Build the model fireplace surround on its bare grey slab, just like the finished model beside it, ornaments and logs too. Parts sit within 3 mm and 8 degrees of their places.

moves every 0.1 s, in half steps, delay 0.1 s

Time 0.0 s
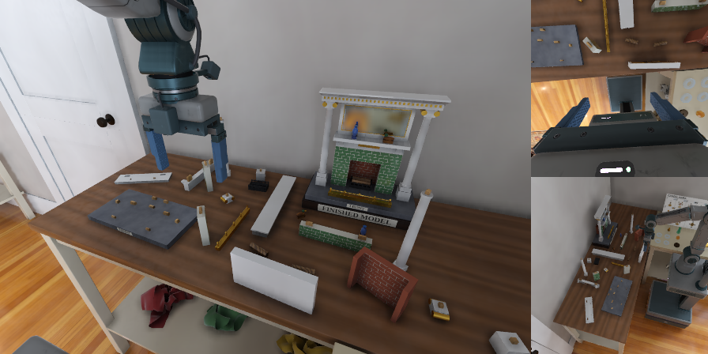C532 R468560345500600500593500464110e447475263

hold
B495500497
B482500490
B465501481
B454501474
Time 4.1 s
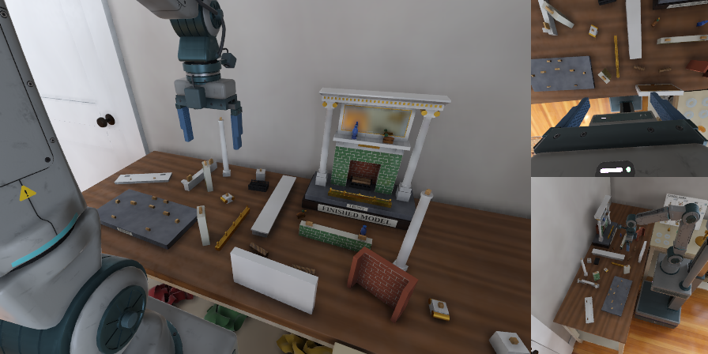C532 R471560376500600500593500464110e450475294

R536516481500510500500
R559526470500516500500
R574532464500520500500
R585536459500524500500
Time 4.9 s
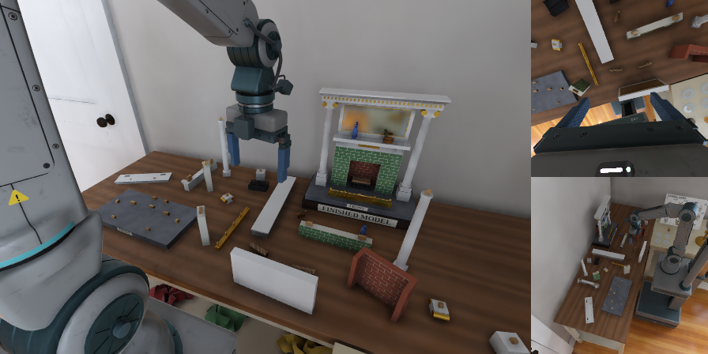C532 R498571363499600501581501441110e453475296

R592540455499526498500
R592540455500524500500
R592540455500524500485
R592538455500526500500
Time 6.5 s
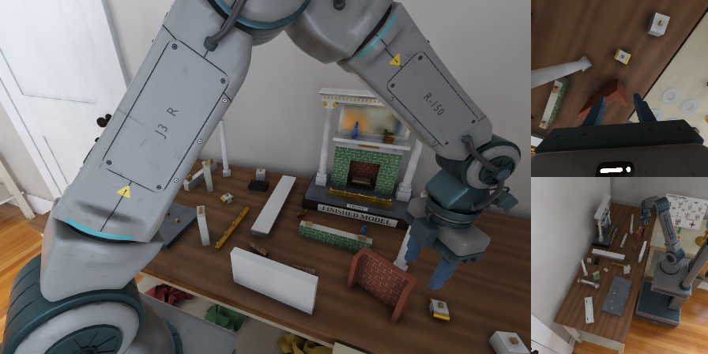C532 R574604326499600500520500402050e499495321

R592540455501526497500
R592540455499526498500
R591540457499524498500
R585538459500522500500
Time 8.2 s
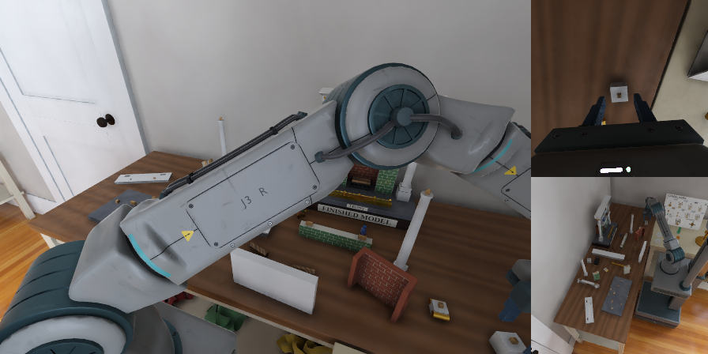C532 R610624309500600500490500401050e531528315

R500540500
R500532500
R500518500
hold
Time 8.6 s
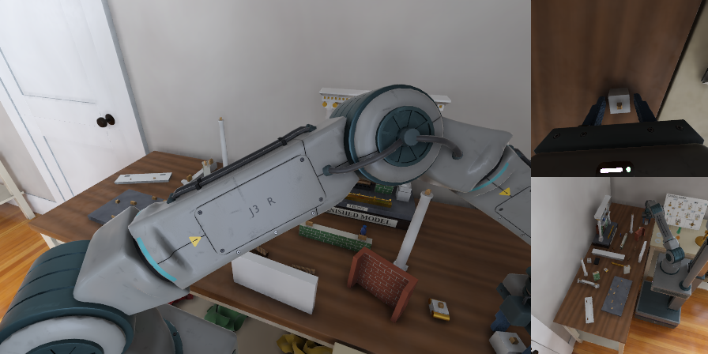C532 R610632309500600500489500401050e533532315

hold
R500498500499500498460
R500498500499500498460
R498498501500500500464
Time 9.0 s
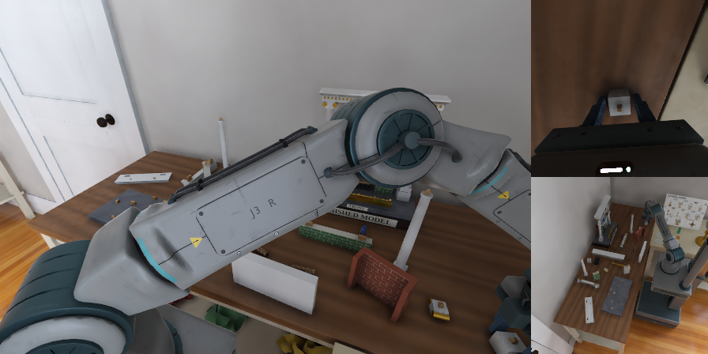C532 R610633309501600500489500401036e533532315

R500500500
hold
hold
hold
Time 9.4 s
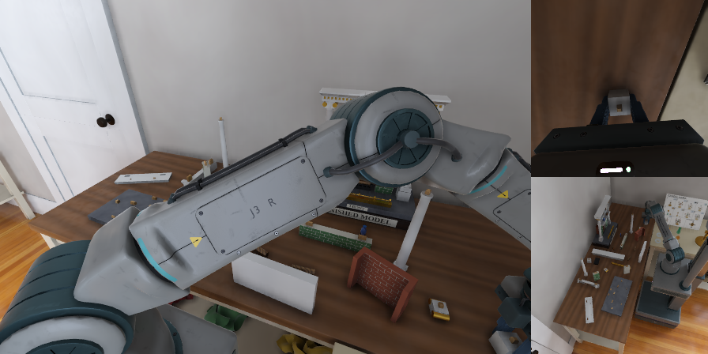C532 R610633309501600500489500401033e533532315

R496478501
R494456502499502503500
R483430507
R472418511
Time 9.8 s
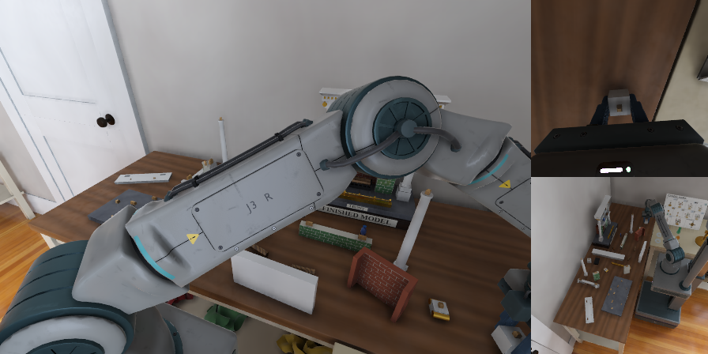C532 R609627309500600500489500401033e532530316

R453414521e446426522
R435420531500500500500
R421434540
R413444541
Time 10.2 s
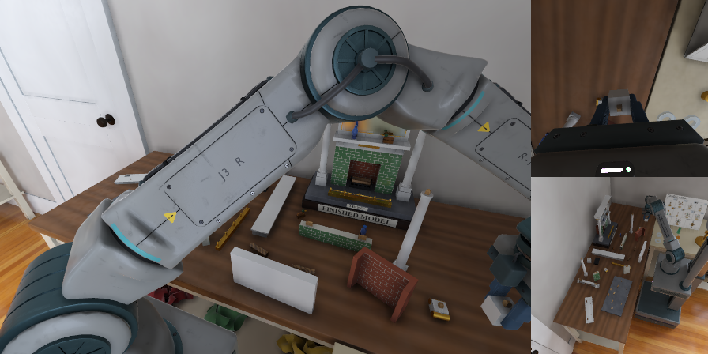C532 R599611314500600500489500401033e522516319

R408456544
R405464547
R401472548500496500500
R400478547500492500500
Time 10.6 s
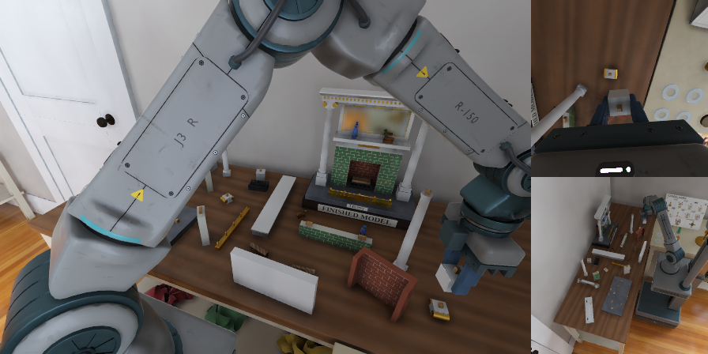C532 R580602323500600500489500401033e506501323

R400482547501486502500
R401484548501480502500
R401488548501476502500
R399490549500474500500
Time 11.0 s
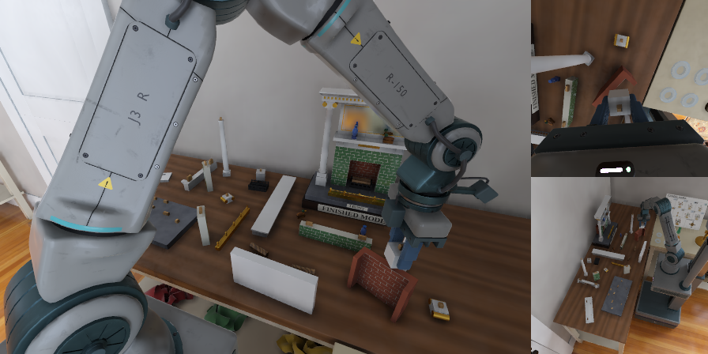C532 R559598333500600500500500400033e490490323

R399492549498474501500
R399494549498474501500
R399498549501476502500
R399498549501476502500
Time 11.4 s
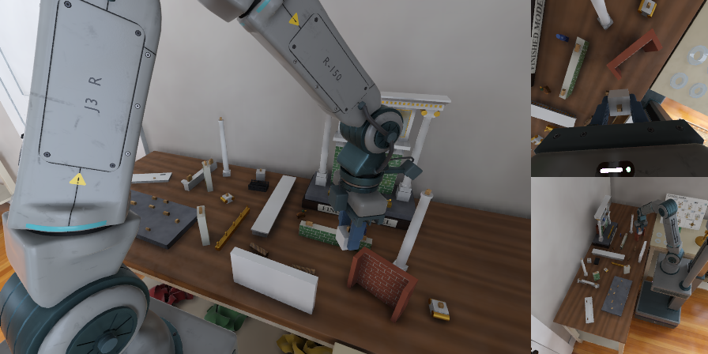C532 R538597343501600500519499402033e476484319

R399498549501474502500
R399498549500474500500
R401500548500474500500
R401500548501474502500
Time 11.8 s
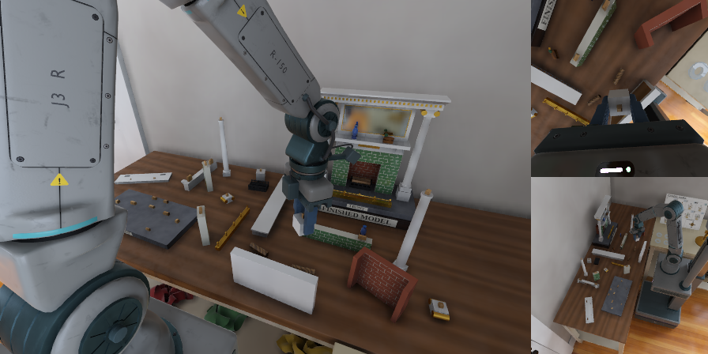C532 R517597353500600500536500407033e466480314

R400500551501476502500
R400500551500476500500
R399500549500474500500
R401500548501474502500
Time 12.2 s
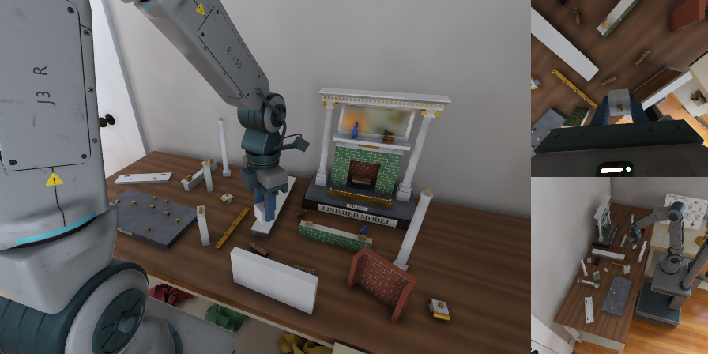C532 R497597363501600500552499415033e459478312

R401500548501476502500
R399502549500476500500
R400504551500474500500
R400508551501474502500
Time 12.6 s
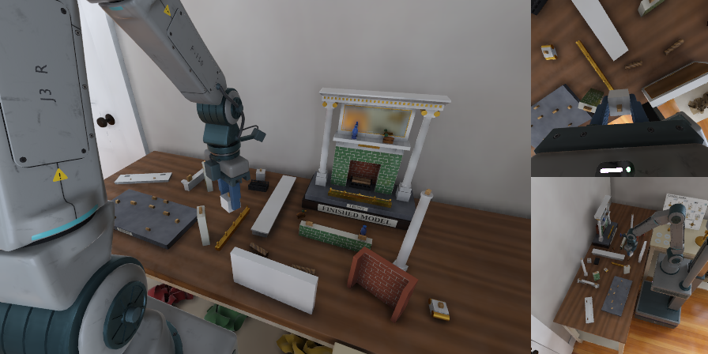C532 R476597373501600500566499425033e454478312

R402512550501474502500
R401514548501474502500
R403520548500474500500
R405528547500476500500
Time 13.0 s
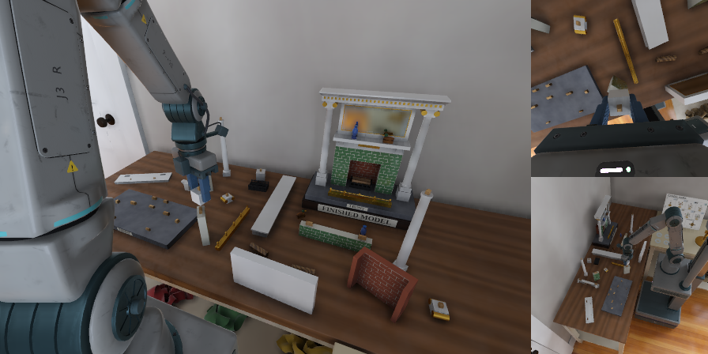C532 R456600383500600500579500439033e450479319

R408542545500476500500
R418556542501476502500
R435570532501476502500e468536571
R455576522501480502500
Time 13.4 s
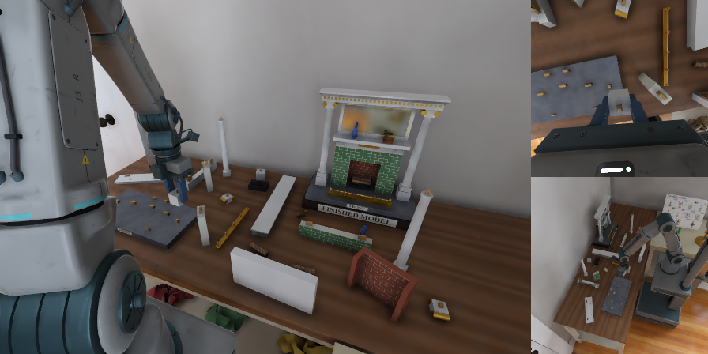C532 R438609391500600499588500453033e445484331

R475568512502488499500
R491552504502494499500
R500528500
hold
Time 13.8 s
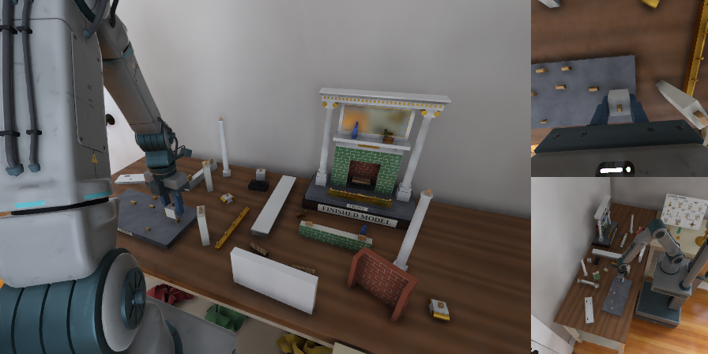C532 R433622394500600500592500461033e440491343

hold
hold
hold
R501506497
R500512496
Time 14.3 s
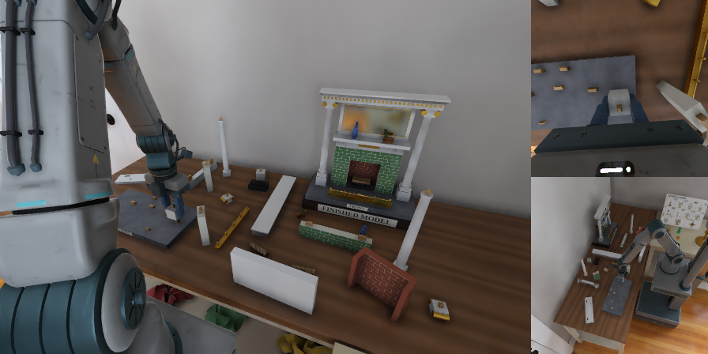C532 R433622394500600500592500461033e440492343

R499514498
R500512500
R500512500
R500512500
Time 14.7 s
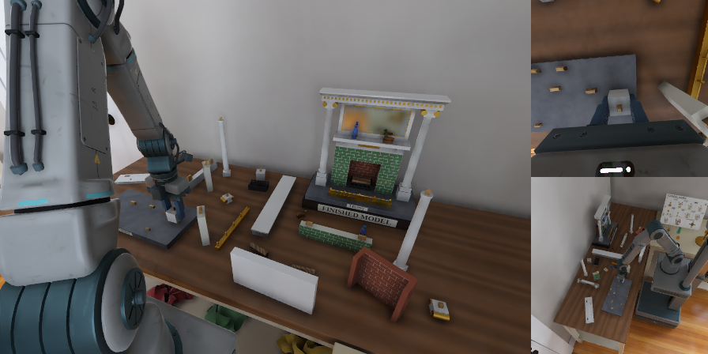C532 R433625393500600500592500461033e440493345

R500510500
R500510500
R499512498
R500510500
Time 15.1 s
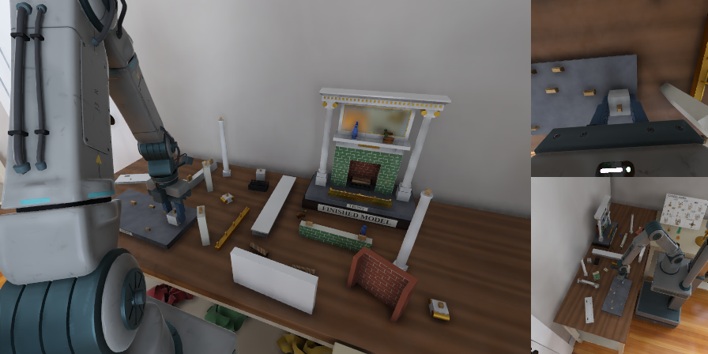C532 R433628393500600500592500461033e440494347

R500506500
hold
hold
R500502500500500500510
R500502500500500500508
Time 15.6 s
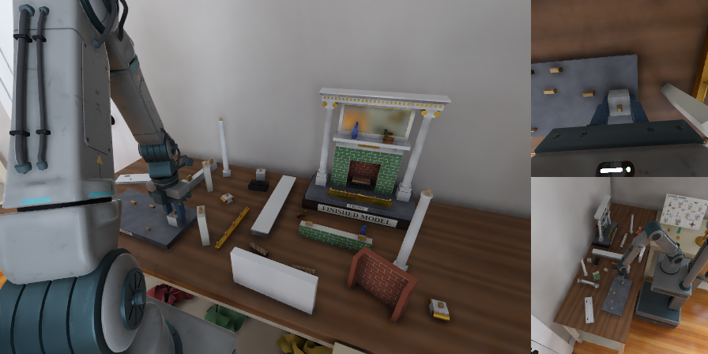C532 R433628393500600500592500460033e439495348

hold
hold
R500488500
R500470500
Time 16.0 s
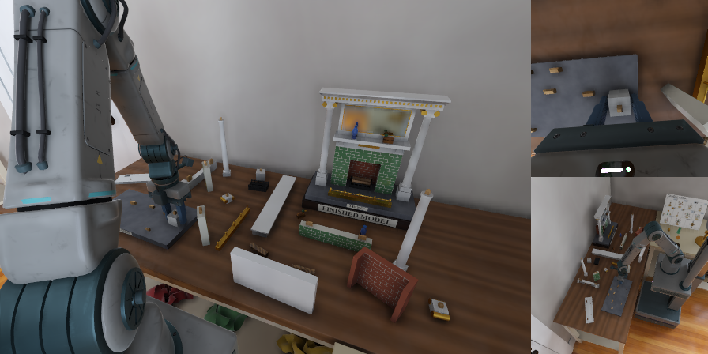C532 R433629393500600500592500460041e439495348

R503454501
R506444504
R520452518
R540470536500498500500
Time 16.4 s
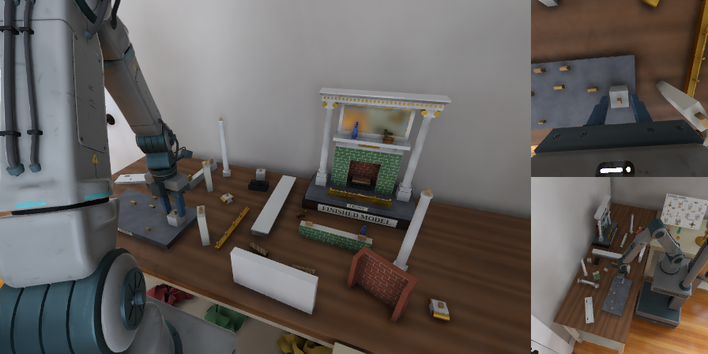C532 R433621394500600500592500461041e440491342

R562490553500494500500
R575502563500494500500
R581508567500494500518
R582510570500494500500
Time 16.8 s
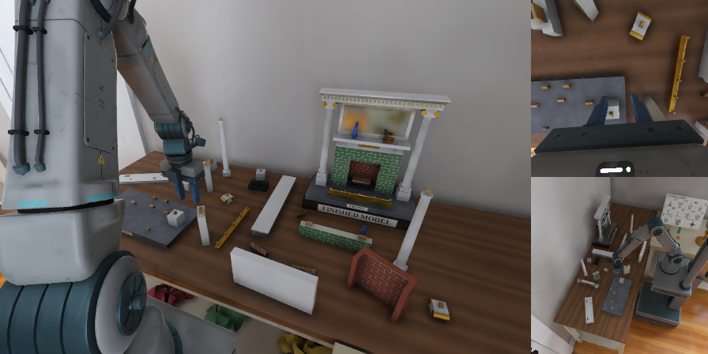C532 R444617403500600500593500463041e446492345

R582510570500494500524
R580510571500494500500
R580508571500494500504
R583510572500494500500
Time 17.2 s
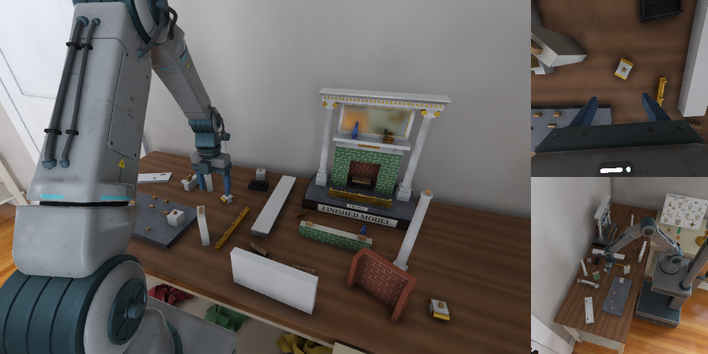C532 R461619418500600500594500467079e455500354

R583510572500494500500
R582510570502494499500
R579512567502494499500
R573516563
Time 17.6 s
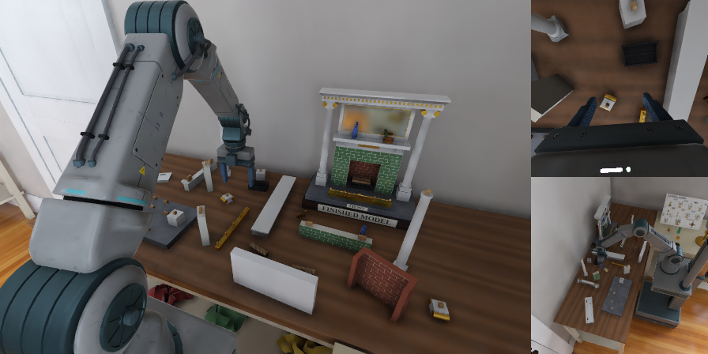C532 R478621433500600500596500471084e464510363

R560518553499496498500
R546516540
R527512524502498499500
R513506510
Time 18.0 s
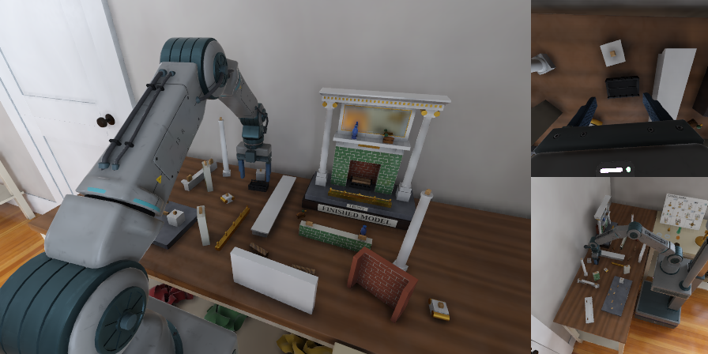C532 R490624444500600499597500474084e471522370

hold
hold
hold
R500522500
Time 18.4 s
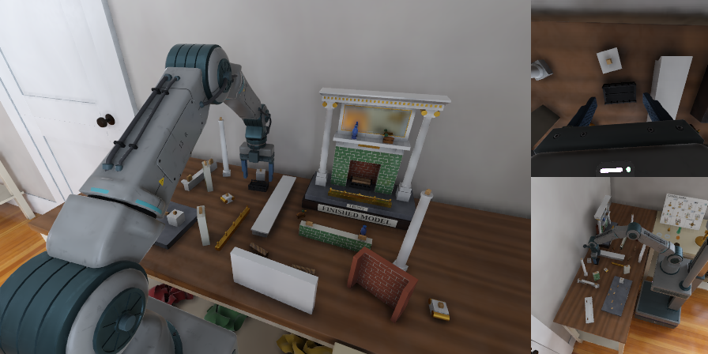C532 R492625445500600500597500474084e472524370

R500542500500502500500
R500548500
R500536500
R499520498
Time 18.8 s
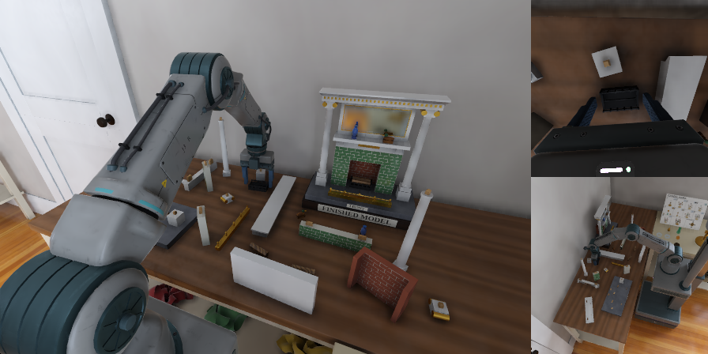C532 R492632445500600500596500473084e472527372

R500508500
hold
R502500499500500500460
R502500499500500500460
R500500500500500500460
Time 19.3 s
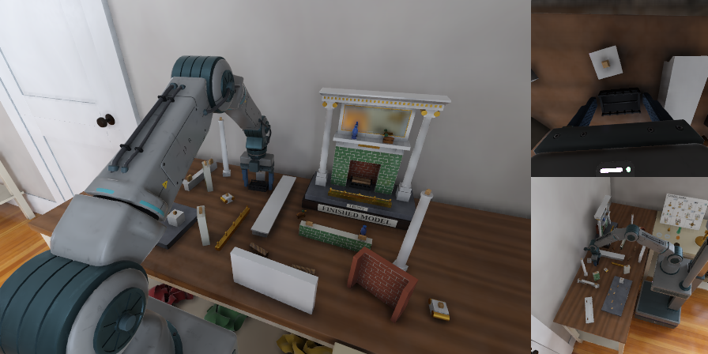C532 R492634445500600500596500473084e473529373

hold
hold
hold
R499500498501500502460
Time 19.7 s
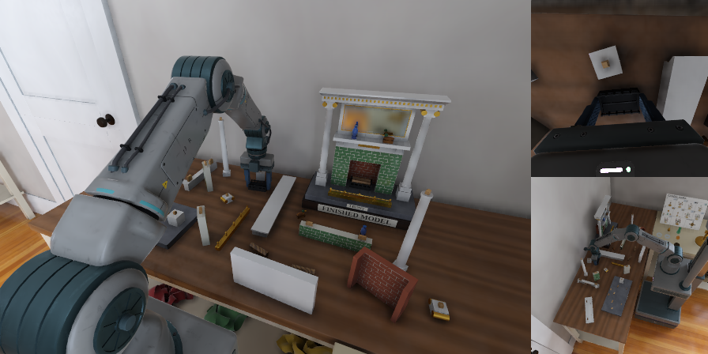C532 R492634445500600500596500473067e473529373

R502500499501500502490
R502500499500500500490
R500500500500500500490
hold
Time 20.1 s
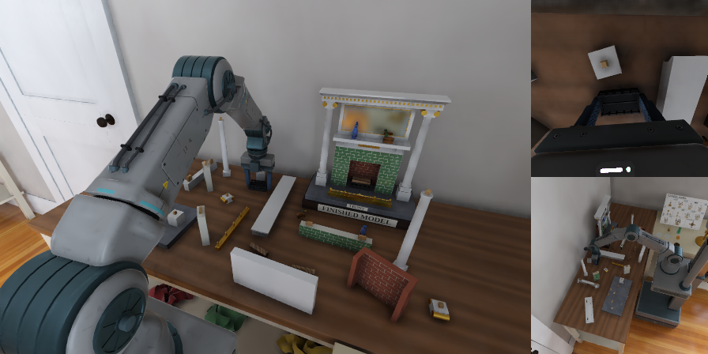C532 R492634445500600500596500473068e473529373

hold
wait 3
R497482497
R487466494499500498500
R464454486
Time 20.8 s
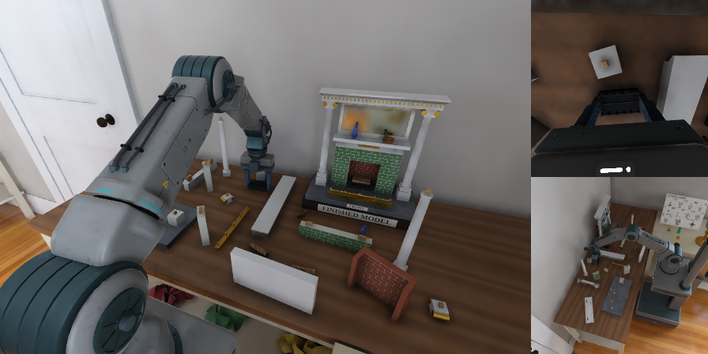C532 R492633445499600500596501473068e473528372

R439458477498502501500
R420464467498504501500
R411470460500504500500
R411474450500504500500
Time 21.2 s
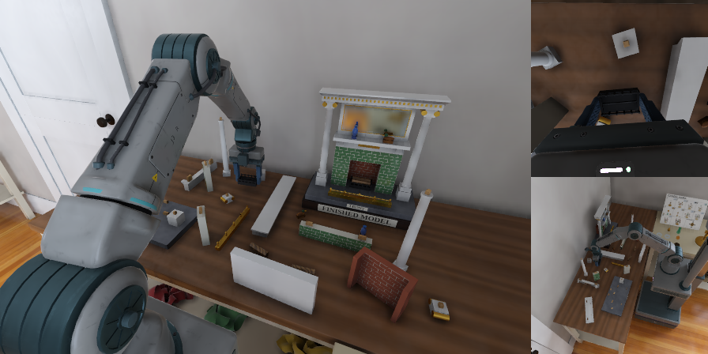C532 R481625440500600500596500472068e466518368

R416478437500506500500
R430486423
R436492416500504500500
R435496425498504501500
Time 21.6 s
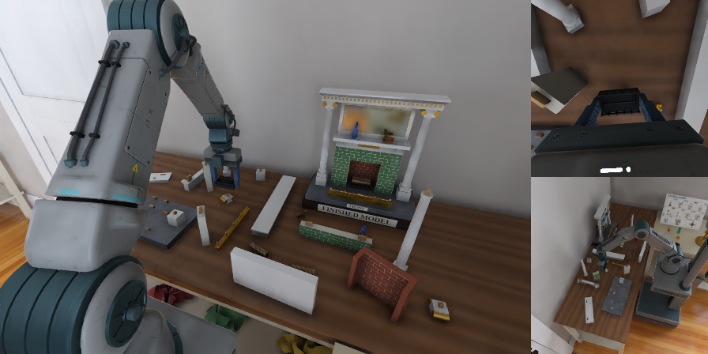C532 R464621428500600500595500469068e457506360

R426498444498504501500
R413500477498504501500
R404500502500504500500
R398502513500504500500
